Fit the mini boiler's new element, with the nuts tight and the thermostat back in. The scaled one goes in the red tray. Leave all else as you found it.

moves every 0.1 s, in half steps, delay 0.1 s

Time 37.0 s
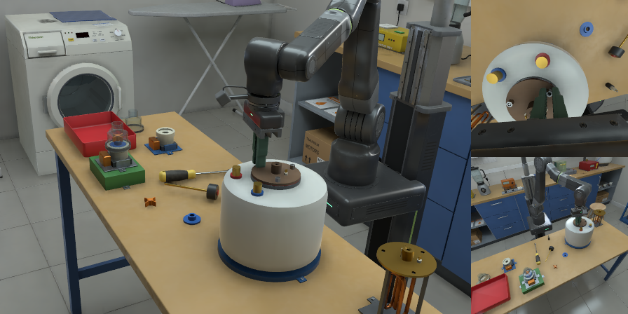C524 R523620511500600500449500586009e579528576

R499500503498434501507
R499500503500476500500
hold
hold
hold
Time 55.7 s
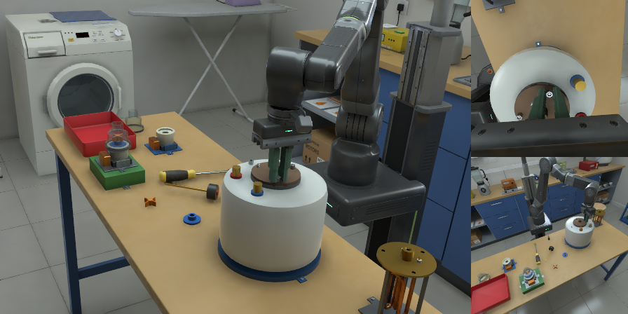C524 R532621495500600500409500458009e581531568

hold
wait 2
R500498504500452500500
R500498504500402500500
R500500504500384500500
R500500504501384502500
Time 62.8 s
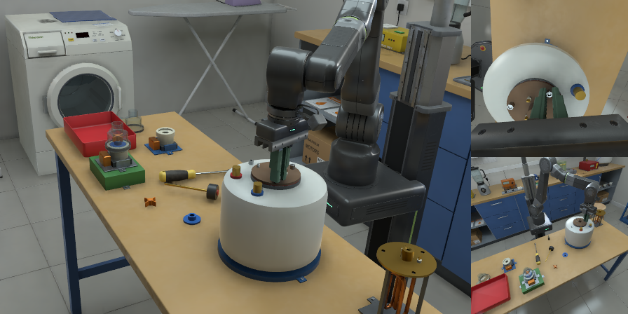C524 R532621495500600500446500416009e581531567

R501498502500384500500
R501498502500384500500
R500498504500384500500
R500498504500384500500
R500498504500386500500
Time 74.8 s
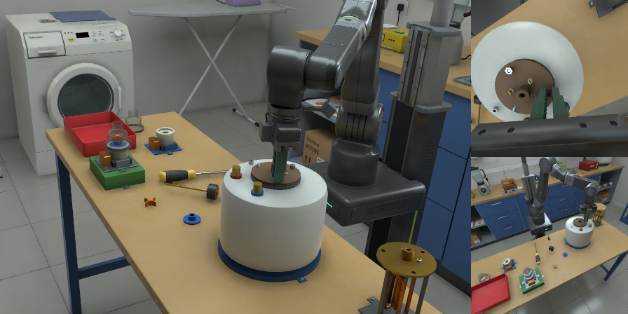C524 R532620495500600499533500405009e581531568

R500498504500392500500
R500498504500394500500
R502498503500394500500
R502498503500394500500
R502498503500394500500
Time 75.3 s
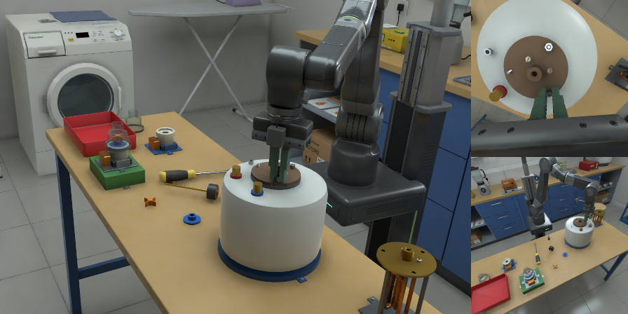C524 R532620495500600500597500477009e581531568

R500498504501392502500
R500500504501392502500
R500500504500394500500
R500500504500394500500
R500500504500394500500
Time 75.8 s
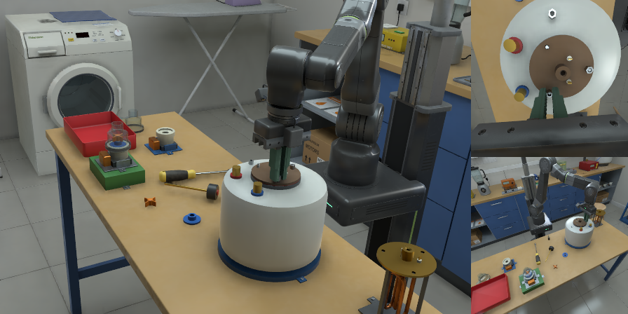C524 R532620495500600500572500570009e581531568

R500500504500394500500
R500500504500394500500
R499500503500392500500
R499500503500392500500
R499500503500394500500
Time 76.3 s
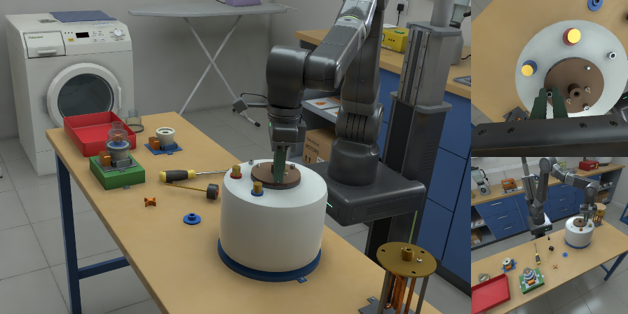C524 R532620495500600500479500598009e581531567

R500500504500402500500
R500496504498438501500
R501494502498478501500
R501494502
hold
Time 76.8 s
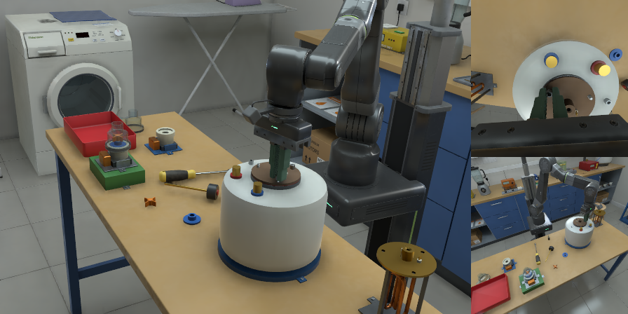C524 R532620495500600500429500571009e581531568

R501498502500500500500
hold
R500496504500504500500
R501490502500524500500
R503484501500546500500
R509486495500570500500
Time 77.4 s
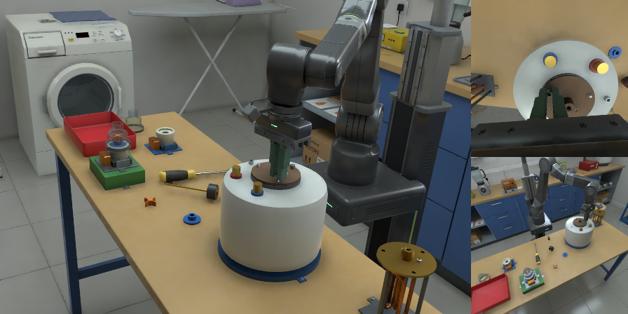C524 R532618495500600500438500579009e581530568

R515492489500588500500
R517498486500596500500
R517500486500598500500
R517500486500598500500
R517500486500598500500
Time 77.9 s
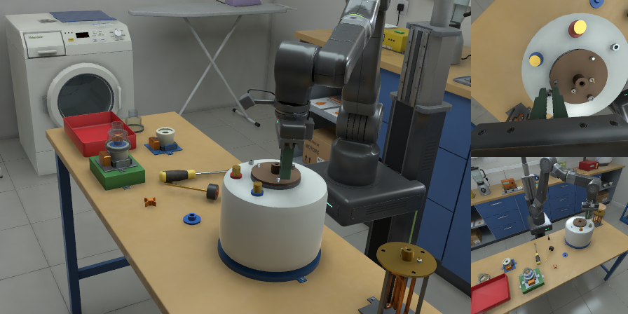C524 R536617491500600500518500598009e583531566

R517504486500596500500
R515508487500590500500
R511516491500572500500
R505522497497552499500
R503526501497536499500
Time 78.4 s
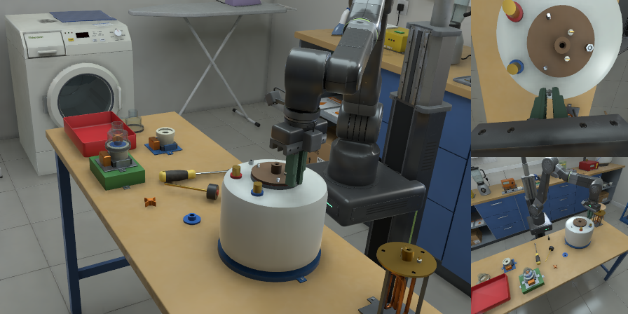C524 R540620487500600501582500557009e583532563

R502524503500526500510
R501516502500514500500
hold
hold
R499498503500500500500
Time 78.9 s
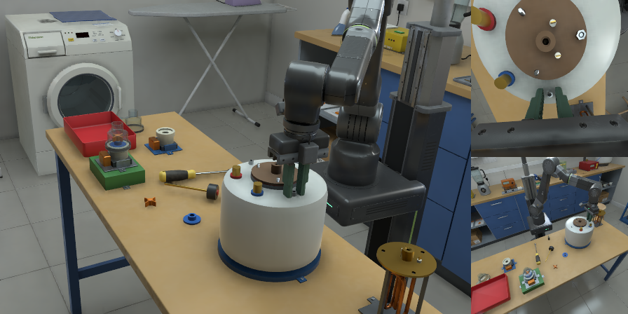C524 R540625487500600500591500542019e583533562

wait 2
R502498503
hold
R501494502500502500500
R500476504500510500500
R500458509500522500500
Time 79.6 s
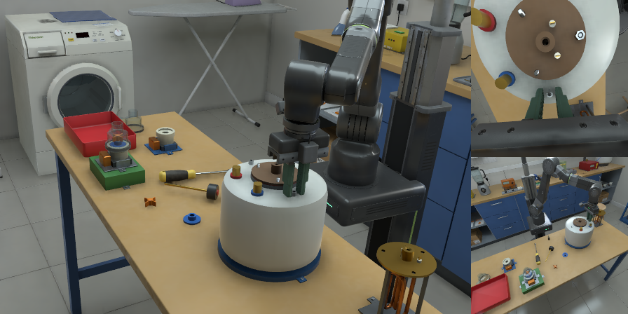C524 R540623487500600500592500539019e583532563

R502462515500546500500
R502478520500572500500
R501488522500584500500
R501490522500586500500
R501490522500588500500
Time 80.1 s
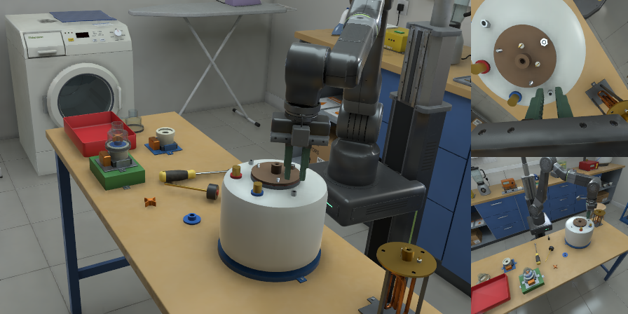C524 R540617492500600500597500477019e584530568

R501490522500588500500
R501490522500588500500
R502490524500588500500
R502492524500588500500
R501492522500588500500
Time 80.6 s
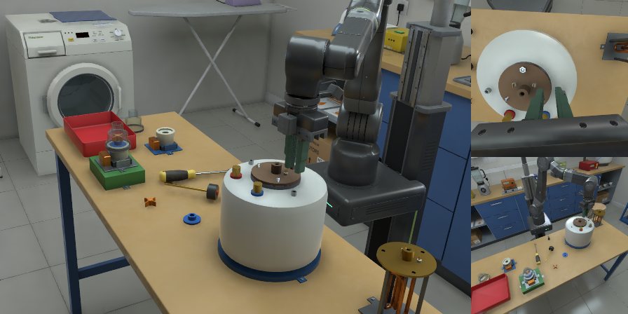C524 R540615498500600500548500412019e586528573

R501492522500588500500
R502494524500588500500
R502496524500586500500
R501496522500586500500
R501498522500588500500
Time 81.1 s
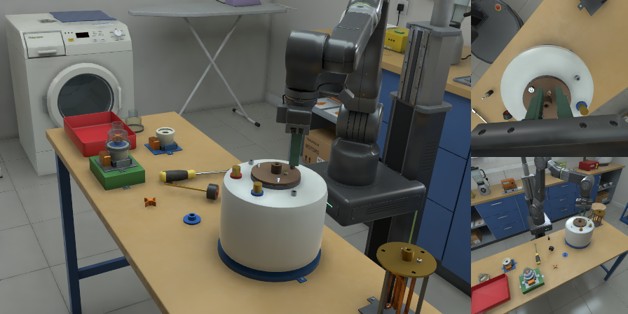C524 R540614503500600500469500405019e587526578

R501498522500588500500
R502500524500588500500
R502500524500588500500
R501502522500588500500
R502504520500584500500
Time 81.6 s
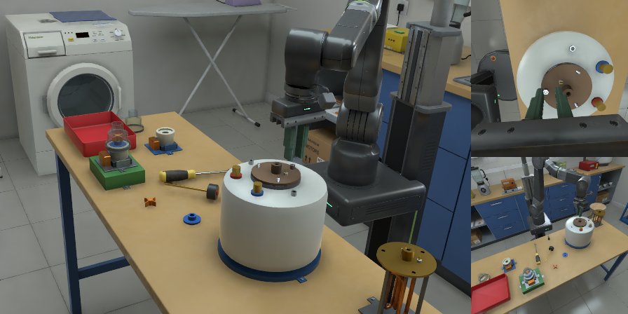C524 R541614509500600500409500460019e588524582

R503502517500568500500
R502502515500550500500
R500500509500528500500
R499500503500510500500
hold
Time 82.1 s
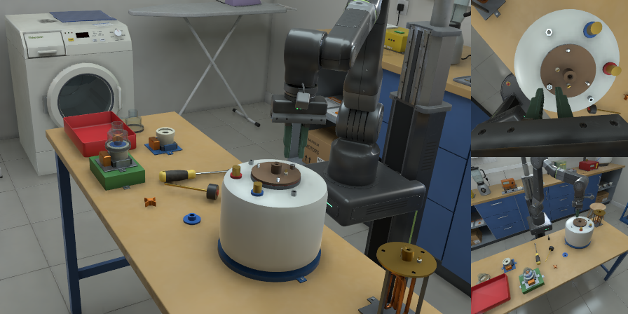C524 R541615512500600500400500498019e589524584

hold
R501512502
R501528502
R501530502
R501524502
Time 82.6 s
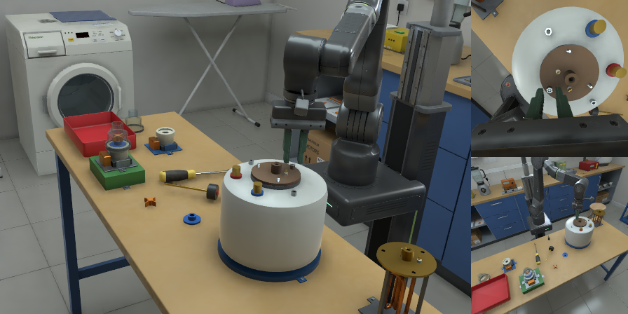C524 R541619511500600500400500498019e588524582

R501512502498502501500
hold
hold
R499498503500498500481
hold
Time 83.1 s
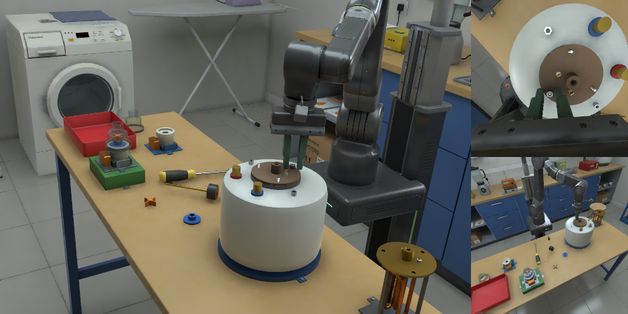C524 R541621511500600500400500499019e588524582

R501500502500500500500
R501500502
hold
hold
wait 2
R501498502500452500500
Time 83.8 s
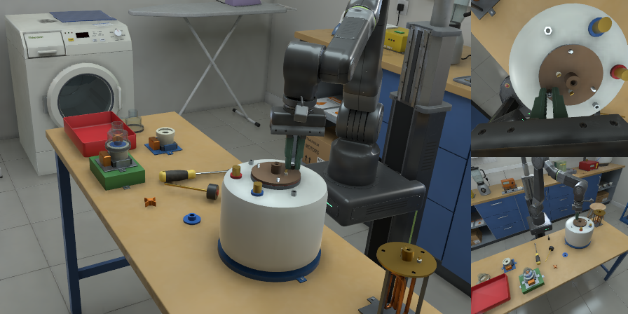C524 R541621511500600500400500499009e588525582

R501498502500404500500
R501498502500386500500
R501498502500384500500
R501498502500384500500
R501498502500384500500
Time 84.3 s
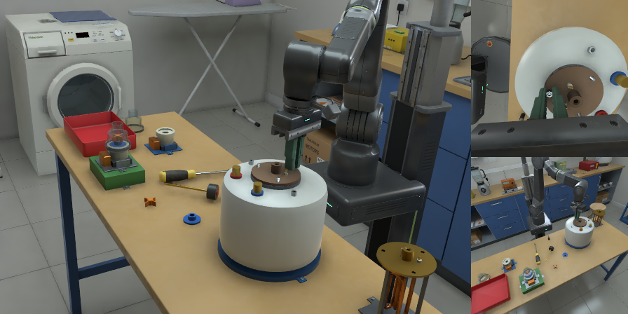C524 R541621511500600500448500415009e588525582

R501498502500384500500
R501498502500384500500
R501498502500384500500
R501500502500386500500
R501500502500386500500
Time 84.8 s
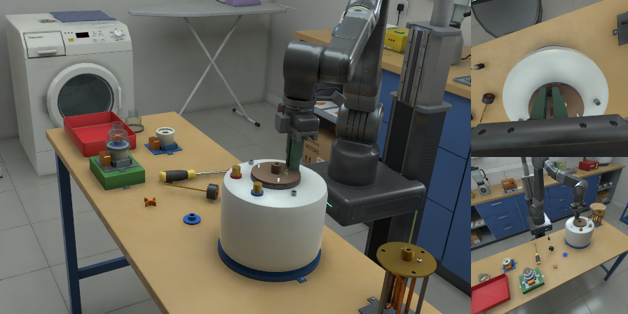C524 R541621511500600500551500414009e588525582

R501500502500384500500
R502500503500384500500
R502500503500384500500
R500500504500384500500
R499500503500384500500
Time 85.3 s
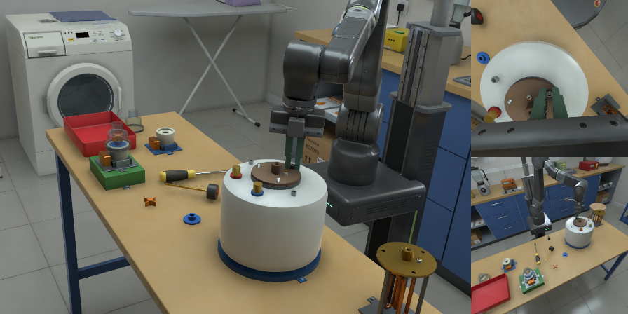C524 R541621511500600500600500506009e588524582

R499500503500384500500
R499500503501384502500
R499500503500384500500
R499500503500384500500
R499500503500384500500
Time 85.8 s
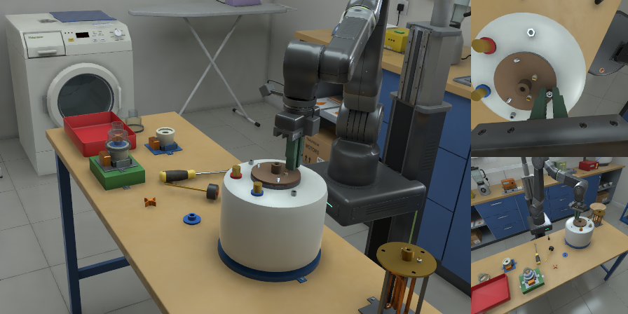C524 R541621511500600500541500591009e588525582

R499500503498384501500
R499500503498386501500
R499500503500386500500
R499500503500384500500
R499500503500392500510
